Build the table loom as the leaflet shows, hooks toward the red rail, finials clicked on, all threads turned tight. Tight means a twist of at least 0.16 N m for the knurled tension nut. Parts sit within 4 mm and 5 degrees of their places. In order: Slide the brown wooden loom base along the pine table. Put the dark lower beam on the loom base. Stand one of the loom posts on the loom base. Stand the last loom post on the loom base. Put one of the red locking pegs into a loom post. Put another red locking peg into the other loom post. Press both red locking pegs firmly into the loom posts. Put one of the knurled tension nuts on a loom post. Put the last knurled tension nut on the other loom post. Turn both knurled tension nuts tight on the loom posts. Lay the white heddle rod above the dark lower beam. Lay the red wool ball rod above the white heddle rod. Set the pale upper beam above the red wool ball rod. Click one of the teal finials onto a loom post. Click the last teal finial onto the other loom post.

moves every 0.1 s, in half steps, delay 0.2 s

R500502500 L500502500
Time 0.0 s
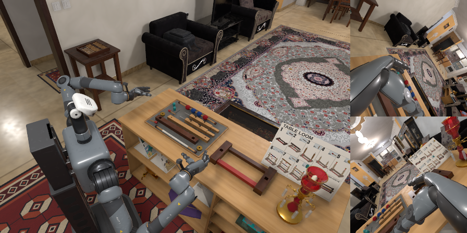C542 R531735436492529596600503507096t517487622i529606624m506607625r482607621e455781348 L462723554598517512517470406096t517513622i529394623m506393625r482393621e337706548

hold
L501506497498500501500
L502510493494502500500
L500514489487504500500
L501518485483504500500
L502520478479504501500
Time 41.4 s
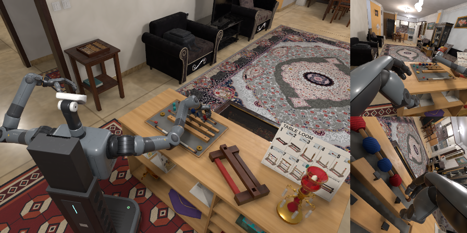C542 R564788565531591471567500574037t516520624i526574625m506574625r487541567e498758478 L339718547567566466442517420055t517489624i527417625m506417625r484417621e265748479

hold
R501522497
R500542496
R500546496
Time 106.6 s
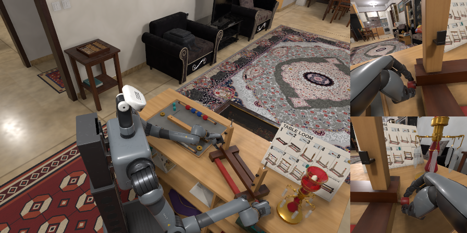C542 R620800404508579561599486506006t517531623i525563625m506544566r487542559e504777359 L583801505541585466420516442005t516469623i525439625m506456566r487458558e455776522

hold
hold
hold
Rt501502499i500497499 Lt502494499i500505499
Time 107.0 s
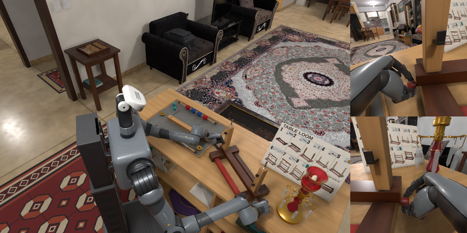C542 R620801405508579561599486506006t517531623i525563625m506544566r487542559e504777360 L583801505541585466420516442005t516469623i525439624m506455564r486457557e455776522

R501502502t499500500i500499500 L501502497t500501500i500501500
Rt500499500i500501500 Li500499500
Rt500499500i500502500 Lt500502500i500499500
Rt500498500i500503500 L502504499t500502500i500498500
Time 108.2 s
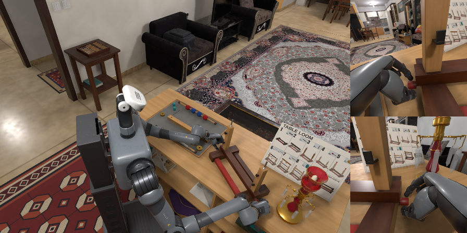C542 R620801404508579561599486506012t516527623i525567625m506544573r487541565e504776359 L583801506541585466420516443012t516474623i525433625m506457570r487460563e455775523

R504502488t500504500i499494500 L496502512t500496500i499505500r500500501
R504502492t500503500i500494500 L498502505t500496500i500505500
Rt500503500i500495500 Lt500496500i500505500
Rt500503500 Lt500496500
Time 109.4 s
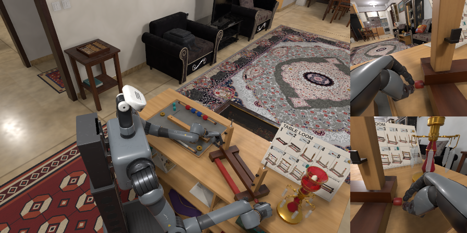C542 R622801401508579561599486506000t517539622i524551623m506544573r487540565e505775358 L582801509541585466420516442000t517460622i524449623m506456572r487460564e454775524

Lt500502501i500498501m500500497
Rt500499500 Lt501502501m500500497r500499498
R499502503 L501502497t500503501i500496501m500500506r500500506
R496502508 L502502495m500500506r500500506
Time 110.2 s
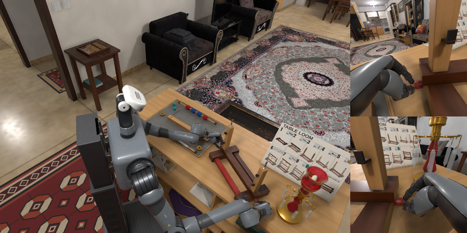C542 R621801403508579561599486506000t517537623i524556625m506544575r487540566e504776359 L583801508541585466420516442000t517464623i524444624m506456575r487460567e454775523

R497502510 L502502493t501498499i500502499
L504502492t501494498i500505498m500500498r500500498
R500502500 L499502503t500499500i500501500m500499500r500501500
Lt501496499i500504499m500500498r500500499
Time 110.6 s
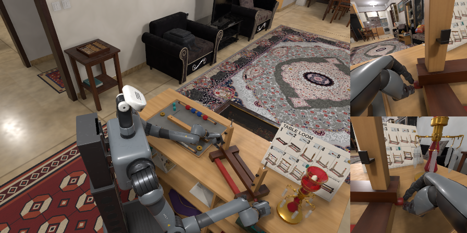C542 R620801404508579561599486505000t516537623i524557625m506544575r487540566e504776359 L583801506541585467420516442000t517462623i524445624m506456574r487460566e455776522

R500502500t501499501 Lt501496499i500505498m500500497r500500497
hold
Lm500500497r500500497
Ri500499500 Lm500500497r500500497
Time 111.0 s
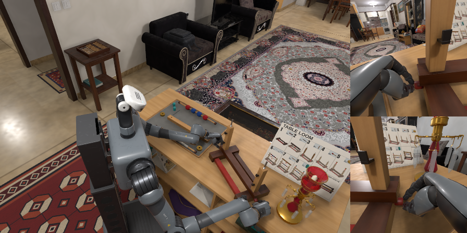C542 R621801404508579561599486506000t517537624i524557625m506544575r487540566e504776359 L583801507541585466420516442000t517459622i524448623m506456571r487460563e455776523

L500502500t500498500i500502500m500500497
Rt501499499 L501502497t500501501i500499501m500500497r500500497
Ri500499499 L502502495r500499498
L504504494t500504501i500496501m500500506r500500506
L504504492m500501507r500501506
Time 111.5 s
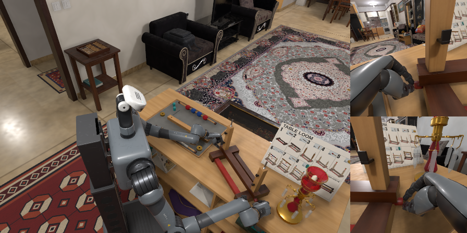C542 R621801404508579561599486506000t517536623i524556625m506544575r487540566e504776359 L583801507541585467420516442000t517460623i524447624m506456567r487459559e455776522

Li500496501m500500506r500500506
Rt501504499i500495498m500500499r500500499 Lt501503501m500500503
R500502500t501506499i500494498m500500497r500500497 L500502500i500500501
Lt501504501i500501500r500500501
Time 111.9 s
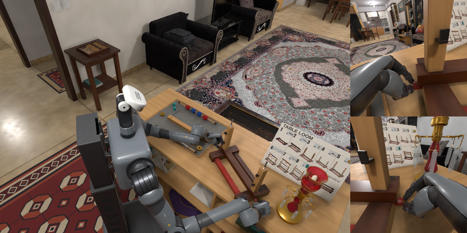C542 R621801404508579561599486506000t517536623i524556624m506544575r487540566e504776359 L583801506541585467420516442000t516461623i524443625m506456574r487460566e455776522

Rm500500497r500500497
Rt500503499i499496499m500500497r500500497 L499502498t501503501
Rt500504498i499494498m500500497 Lt502503501
Rt500505498i499493498m500500497r500500497 Lt502503501
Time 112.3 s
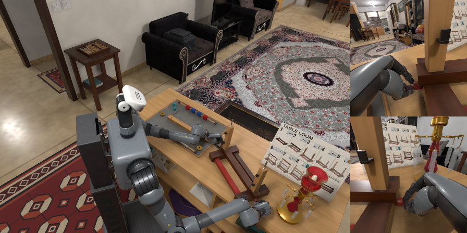C542 R621801404508579561599486506000t517540622i524553623m506544571r487540562e504776359 L583801506541585466420516442000t516463623i524444625m506457575r487460567e455776522

R500492489t500496501i501504501m500500505r500500505 L494492507
R501478468t500496502 L482474520
R499472462 L476468522
R499484479i500502501 Lt499499500
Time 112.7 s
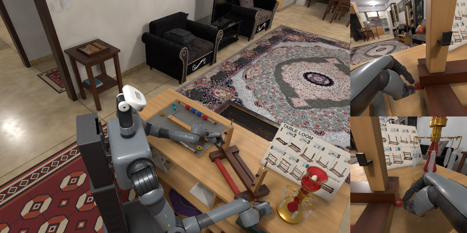C542 R621798400508579561599486506000t517538623i524554624m506544573r487540565e504775357 L582799508541585466420516442000t518465624i524444625m506457575r487460567e453775524

Lt499498499
R502504499 L503502501
hold
hold
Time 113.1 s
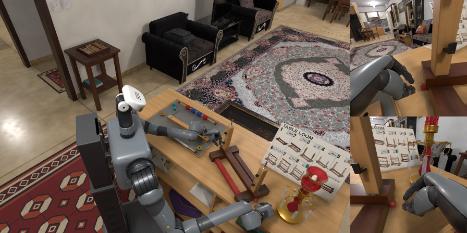C542 R621796398508579561599486506000t517537624i524556625m506544575r487540566e504775355 L580796510541585466420516442000t517464624i524444625m506457575r487460567e452775525

R494480477 L479474501t500502500i500499500
R483458455 L460448500t500507500i501493500
R459444453497496499500 L446434488497506499500t500513500i501488500
R435442468494492496500 L439426480496512500500t500517500i502483500
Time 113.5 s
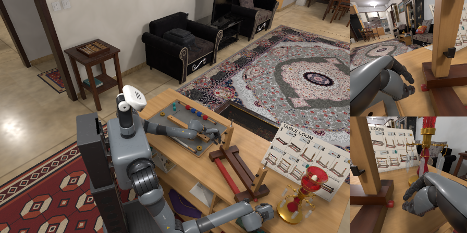C542 R619791393508579561599486506000t517537624i524556625m506544575r487540566e503774352 L576790510541585466420516442000t517465623i524442625m506457575r487460567e449774527

R421452506491484493500 L438420493494518500500t500518500i502482500
R418466543488476490500 L438416512491526499500t500514500i502486500e455448563
R424480571486474490500 L439416520490530497500e450436567
R434490586486472492500 L440416522489530498500
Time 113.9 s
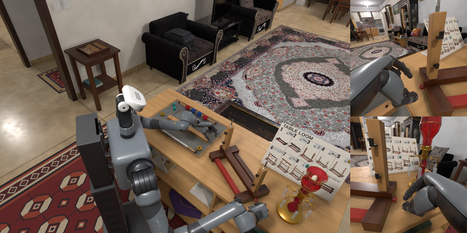C542 R603781393506583556597481517000t517537624i524556625m506544575r487540566e492774345 L562772508537582457413515453029t517485623i526422625m506457575r487460567e439768537

R452502594487472494500 L440414522489530498500
R471512600488472496500 L439412520490530497500
R485520604489472498500 L442414521489530498500
R494522598491476499500 L442414521489532498500
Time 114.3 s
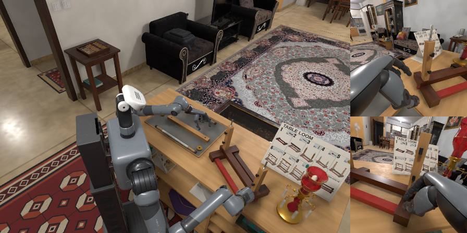C542 R592780413500588547590479539000t517537624i524556625m506544575r487540566e493775346 L549753513528578444405514471034t517489623i527419625m506457575r487460567e428754547

R497516561496486500500 L440414522489532498500e493482509
L438414523488530496500
L437412521488530496500
R499500498500500500500 L439412520489532498500
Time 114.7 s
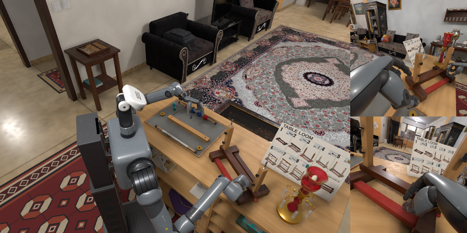C542 R591783427495590543584481550000t517537624i524556625m506544575r487540566e499775350 L535734517516572433401515492035t517489623i527419625m506457575r487460567e425750549

L442414521489532498500
L446420522490528497500
L464450513493518498500
L487482505
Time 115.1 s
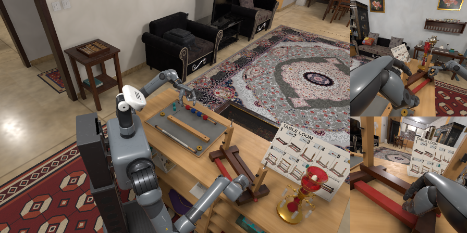C542 R591783426495590543584481550000t517537624i524556625m506544575r487540566e499775350 L522715521503567426402517512035t517489623i527419625m506457575r487460567e429748551

hold
R502504499
L500502500
Rt500495501i501507502m500500505
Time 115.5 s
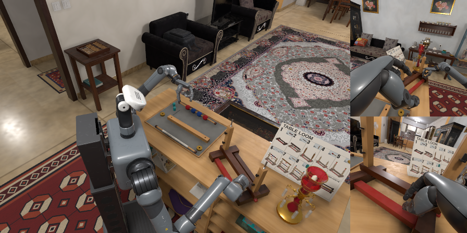C542 R591783426495590543584481550000t517537624i524556625m506544575r487540566e499775350 L521713522500566425403517515035t517489623i527419625m506457575r487460567e430747551

Rt500480502i502519503m500505521
Rt500465501i503536501m500527542
Rt501461499i504540498m500552544
Rt500469496m500552527
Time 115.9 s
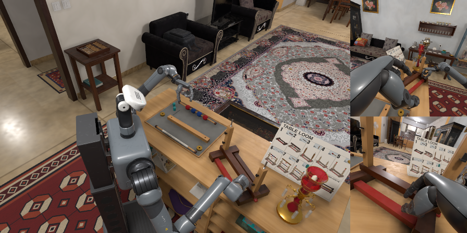C542 R591783426495590543584481550026t517520626i526575628m506549597r487540566e499775350 L520713522500566425403517515035t517489623i527419625m506457575r487460567e430747551

Rt500481496m500537508
Ri501505499m500519500
Ri500503499
Ri500503499
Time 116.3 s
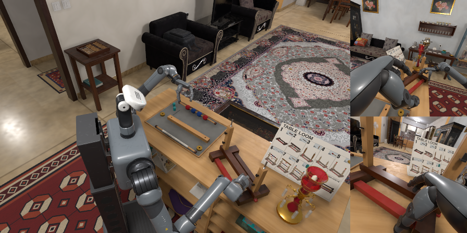C542 R591783426495590543584481550096t517488622i529604624m506603625r487540566e499775350 L520713522500566425403517515035t517489623i527419625m506457575r487460567e430747551

R496502506499498498500t500503501i499494501m500497500
R477500541494488496500t500509502i499491501m500491500
R456498578489476493500t500511502i499490500m500489500
R448498596486472492500t500511501i500494499m500489500
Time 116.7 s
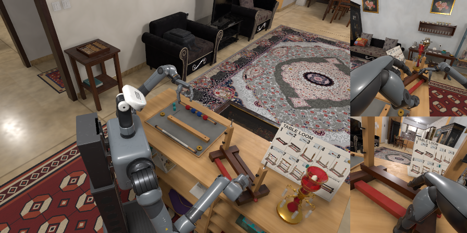C542 R589783430495591541582480554093t517490623i528597626m506603625r487540566e500775351 L520713522500566425403517515035t517489623i527419625m506457575r487460567e431747551

R445498599485470493500t500511500i500498498m500489500e535500536
R444498597485470493500t500509500i500496499m500489500
R445498595486470492500t500510499i499492499m500489499
R445498595486470490500t500503500i499492500m500495500
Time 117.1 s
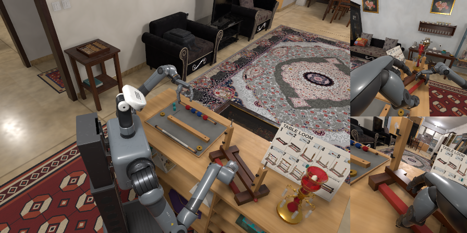C542 R577782451492595529567483572068t517504624i527590625m506589625r487540566e507775359 L520713522500566425403517515035t517489623i527419625m506457575r487460567e430747551

R445498595486472492500t500503500i500497500m500497500
R445498595486472492500t500501500m500499500
R446498597486470492500t500506500i500499500m500497500r500500499
R444498597486470492500t500502500m500499500r500500501
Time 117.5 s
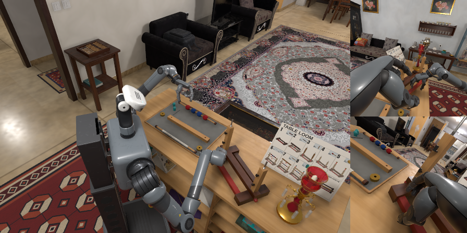C542 R565782472494598516548489587057t517509624i527583625m506583625r487540566e516772370 L520713522500566425403517515035t517489623i527419625m506457575r487460567e431747551

R443498595488470491500t500503500i500498500m500498500r500500499
R447502592488472491500t500499500m500501500r500500501
R451512586489474493500
R467534566492482495500t500499500m500501500
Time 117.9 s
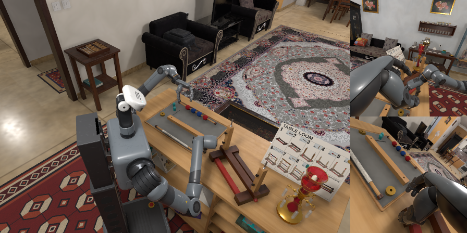C542 R553781492498600504527496596052t517513624i527582625m506581625r487540566e523767387 L520713522500566425403517515035t517489623i527419625m506457575r487460567e431747551

R483552540497490497500
R494538519
R498516505
R499504498
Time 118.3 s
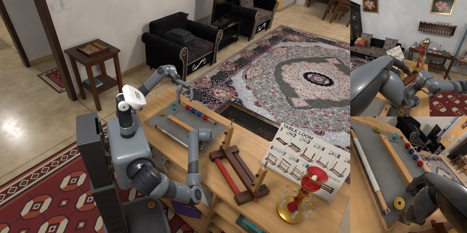C542 R548789503500600500517500598053t517512624i527582625m506582625r487540567e524765395 L520713522500566425403517515035t517489623i527419625m506457575r487460567e430747551

hold
hold
hold
R502522506499500498500e507494502
R502544512e513488500
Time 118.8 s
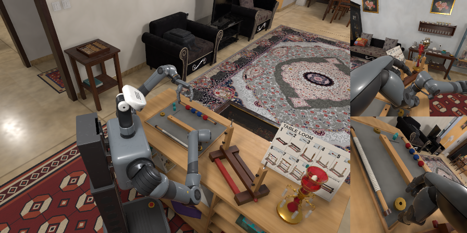C542 R548789503500600500518500598053t517512624i527582625m506582625r487540567e523766395 L520713522500566425403517515035t517489623i527419625m506457575r487460567e431747551

R504546511e509492501
R503540508t500503500i500498500m500497500
R501536502500500500500t500508500i499492500m500492500
R500530500t500512500i499488500m500488500
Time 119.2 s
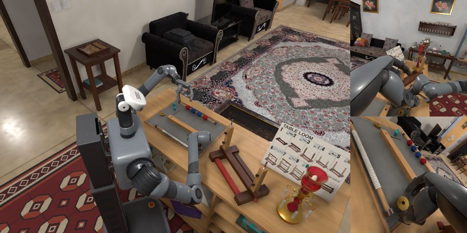C542 R549797505501600500517500598053t517512624i527582625m506582625r487540567e524765395 L520713522500566425403517515035t517489623i527419625m506457575r487460567e431747551

R500518500t500511500i499488500m500488500
R501506502t500505500i500499500m500498500
R501504502t500504499i500497499m500499499r500500499
Rt501516495i499492497m500495497r500500497
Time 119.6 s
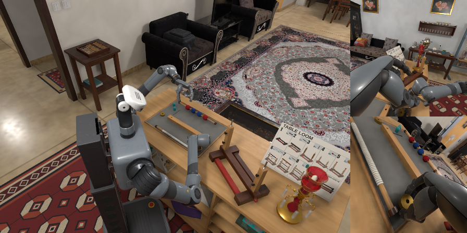C542 R549802505501600500517500598034t517521624i526572625m506571625r487540567e524766395 L520713522500566425403517515035t517489623i527419625m506457575r487460567e431747551

R501504502t502526492i499486496m500489496
Rm500489496r500500497
R501502502t503527492i499485496m500487496r500500497
Rr500500497
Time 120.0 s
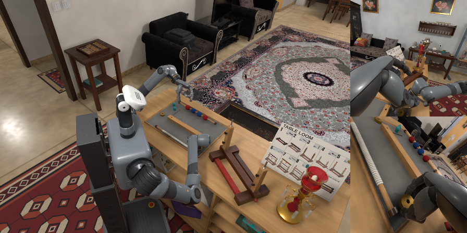C542 R549802505501600500517500598031t516523623i526571624m506571624r487540564e523766395 L520713522500566425403517515035t517489623i527419625m506457575r487460567e431747551

Rr500500497
Rt504527492r500500497
hold
Rr500501497 Lt500503501i500496501m500500504
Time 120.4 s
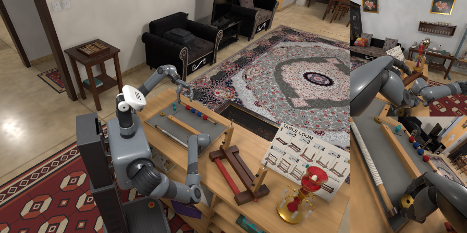C542 R549802505501600500517500598031t516523623i526570624m506570624r487540560e523766395 L520713522500566425403517515035t517489623i527419625m506457575r487460567e431747551

Lt500510501i501489501m500498520
Lt500518500i502481500m500477541
Rr500501499 Lt500519498i502481498m500445544
Lt500514497i501489498m500446528
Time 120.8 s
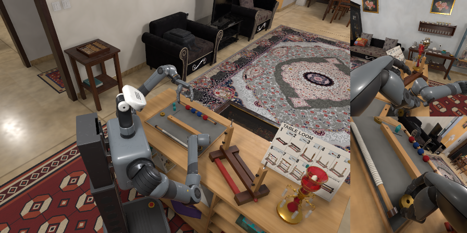C542 R549802505501600500517500598031t516523623i526570624m506570624r487541557e523766395 L520713522500566425403517515051t517498625i528407626m506454597r487460567e431747551

Li501494498m500460509
Lm500481500
Lt500502500m500491499
hold
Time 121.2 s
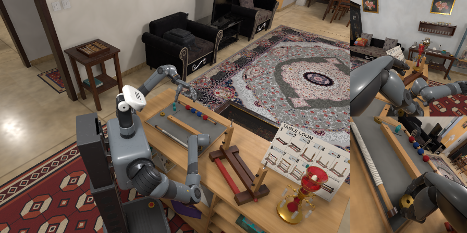C542 R549802505501600500517500598031t516523623i526570624m506570624r487542557e523766395 L520713522500566425403517515096t517512622i529394624m506397625r487460567e431747551

hold
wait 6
Rt505527491r500501499
hold
hold
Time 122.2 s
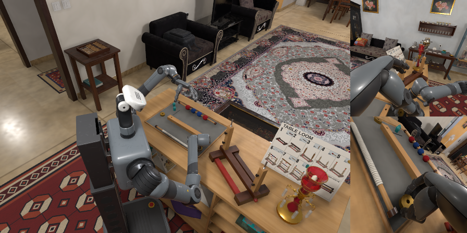C542 R549802505501600500517500598031t516523623i526570624m506570624r486542557e523766395 L520713522500566425403517515096t517513622i529393623m506393624r487460567e431747551

R500478500 L481530528511494502500t500490502i499508501m500504500
R499454498 L459560558522488507500t500484502i499514501m500510500
R501438487501502502500 L450568567524484508500t500483501i499515501m500513500
R503430469504506505500 L450568567524484508500t500488500i499512500m500512500
